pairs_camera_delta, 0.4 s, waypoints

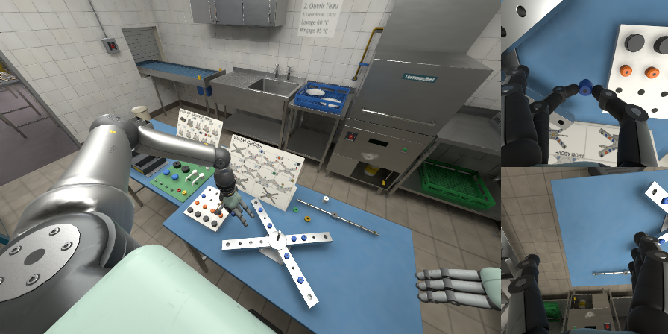R 452 291 346, 0 73 69, -86 -34 37, 126, tips 0 -75 145, 23 74 147, 0 74 147, -23 74 147. L -80 208 767, 7 75 66, -86 -29 42, 17, tips 0 19 144, 23 -80 144, 0 -15 146, -23 -89 140. Base. Head 30 43. Camera 786, 0 -73 -69

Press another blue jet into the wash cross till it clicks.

R: position x=+1 y=+1 z=+0 thumb thumb_x=+0 thumb_y=+0 thumb_z=+0 index index_x=+0 index_y=+0 index_z=+0 middle middle_x=+0 middle_y=+0 middle_z=+0 ring ring_x=+0 ring_y=+0 ring_z=+0 | L: position x=+102 y=+52 z=-81 rotation rx=-0.1 ry=+14.4 rz=+13.9 grip=-15 thumb thumb_x=+0 thumb_y=-8 thumb_z=-3 index index_x=+0 index_y=+0 index_z=+0 middle middle_x=+0 middle_y=+14 middle_z=-5 ring ring_x=+0 ring_y=+0 ring_z=+0 | base forward=+0 left=+0 turn_left=+0.0
